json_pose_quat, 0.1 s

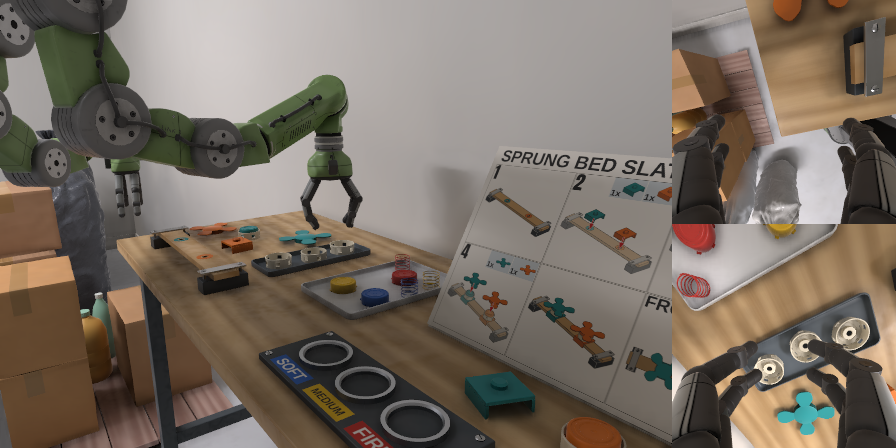R 563 -179 93, -1 0 -100, -78 63 1, 55, tips 18 -37 147, 18 35 147, -18 35 147, -18 -35 147. L 380 379 87, 0 0 -100, -47 -88 0, 126, tips 18 74 147, 18 -74 147, -18 -74 147, -18 74 147. Base. Camera -193 -935 347, 69 68 -24, 69 -72 -3
{"right": {"position": [0.563, -0.179, 0.093], "rotation": [0.006, 0.432, -0.902, -0.001], "gripper": 0.055, "thumb": [0.018, -0.037, 0.147], "index": [0.018, 0.035, 0.147], "middle": [-0.018, 0.035, 0.147], "ring": [-0.018, -0.035, 0.147]}, "left": {"position": [0.380, 0.379, 0.087], "rotation": [0.002, 0.971, -0.240, -0.001], "gripper": 0.126, "thumb": [0.018, 0.074, 0.147], "index": [0.018, -0.074, 0.147], "middle": [-0.018, -0.074, 0.147], "ring": [-0.018, 0.074, 0.147]}, "base": [0.000, 0.000, 0.000]}

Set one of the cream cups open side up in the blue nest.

{"right": {"position": [0.595, -0.165, 0.089], "rotation": [0.002, 0.497, -0.867, 0.002], "gripper": 0.039, "thumb": [0.018, -0.034, 0.146], "index": [0.018, 0.031, 0.146], "middle": [-0.018, 0.031, 0.146], "ring": [-0.018, -0.031, 0.146]}}
